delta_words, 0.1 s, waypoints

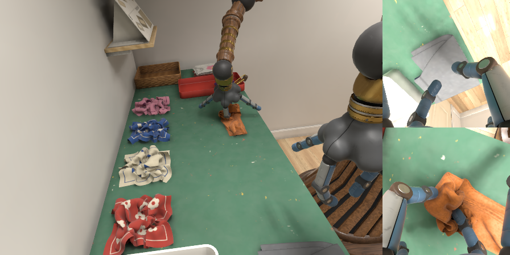R 126 601 1118, 13 88 47, -23 48 -84, 44, tips 0 -34 179, 142 0 161, 0 30 177, -142 0 161. L 261 405 357, 0 100 0, 95 0 31, 35, tips 0 27 179, 146 0 157, 0 -27 179, -146 0 158. Base. Camera 644, -5 52 85, 99 10 0

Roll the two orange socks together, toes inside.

R down 2 near 6 tipnear 11 ccw 3 tipleft 3 open 11t500501499i504500496m501508500r497500497 L right 0 cw 1 open 1t500500500i500500500m500500500r500500500 B500500500
